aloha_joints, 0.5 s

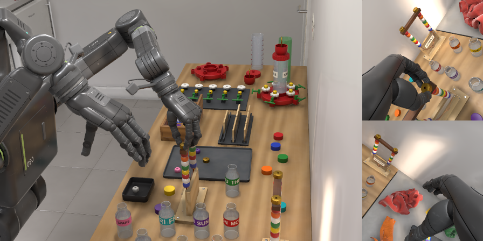R joints 134 58 -78 98 -87 103 -140, 437 -303 432, 0 0 -100, 100 0 0, 96, tips 15 -12 123, 21 106 124, 4 106 125, -13 107 122, -28 104 102. L joints 128 36 -105 109 88 -61 50, 486 66 246, 0 1 -100, -89 46 1, 13, tips 15 -32 124, 24 -60 126, 6 -60 125, -10 -42 56, -22 -41 51. Torso joints 234. Base. Camera 745 -1080 914, -20 87 -46, 98 20 -5
[2.232, 0.634, -1.835, 1.909, 1.544, -1.057, 0.866, 0.14, 0.015, -0.032, 0.124, 0.024, -0.060, 0.126, 0.006, -0.060, 0.125, -0.010, -0.042, 0.056, -0.022, -0.041, 0.051, 2.340, 1.021, -1.365, 1.716, -1.523, 1.796, -2.440, 1.00, 0.015, -0.012, 0.123, 0.021, 0.106, 0.124, 0.004, 0.106, 0.125, -0.013, 0.107, 0.122, -0.028, 0.104, 0.102, 0.234, 0.000, 0.000, 0.000]

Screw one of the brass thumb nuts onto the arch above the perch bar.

[1.981, 0.652, -1.605, 1.602, 2.099, -1.139, -0.464, 0.00, 0.017, -0.049, 0.118, 0.022, -0.049, 0.122, 0.006, -0.053, 0.122, -0.010, -0.043, 0.056, -0.021, -0.042, 0.051, 2.340, 1.021, -1.365, 1.716, -1.524, 1.796, -2.441, 1.00, 0.015, -0.012, 0.123, 0.021, 0.106, 0.124, 0.004, 0.106, 0.125, -0.013, 0.107, 0.122, -0.028, 0.104, 0.102, 0.234, 0.000, 0.000, 0.000]
